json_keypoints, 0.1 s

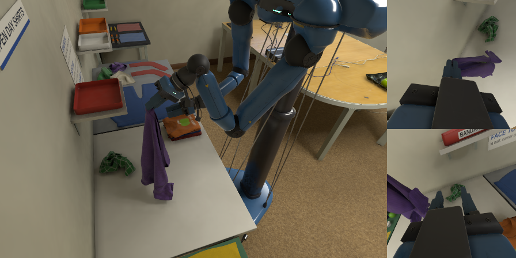R 462 -113 304, 97 -6 -23, -9 -99 -12, 44. L 578 110 528, 75 -10 -65, -65 -25 -72, 3. Base. Camera 652 769 1023, -25 -69 -68, -95 32 3
{"right": {"points": [345.3, -105.7, 330.6, 464.8, -80.9, 307.3, 459.2, -144.6, 299.7]}, "left": {"points": [487.6, 122.4, 606.0, 570.8, 107.5, 520.1, 585.5, 113.1, 536.3]}, "base": [0.0, 0.0, 0.000]}

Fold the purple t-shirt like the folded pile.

{"right": {"points": [338.2, -91.2, 307.3, 458.9, -66.2, 291.7, 453.2, -129.2, 279.7]}, "left": {"points": [486.2, 124.4, 617.1, 570.8, 107.2, 533.1, 583.4, 115.1, 546.5]}, "base": [0.2, 0.2, 0.000]}
